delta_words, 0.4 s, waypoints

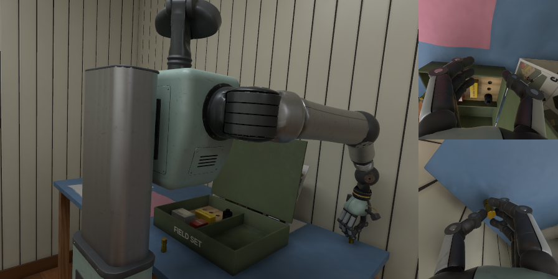R 574 422 979, -3 99 14, -97 1 -24, 11, tips 0 -11 143, 23 8 144, 0 18 148, -23 9 144. L -72 304 1223, 1 100 0, 71 -1 70, 50, tips 0 35 145, 23 -33 147, 0 -33 147, -23 -33 146. Base. Camera 1266, 1 11 99, 100 -7 0

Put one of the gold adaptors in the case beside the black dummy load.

R left 1 up 12 close 11t500504499i500498500m500487495r500499500 L right 0 close 1t500500500i500500500m500500499r500500500 B500500500
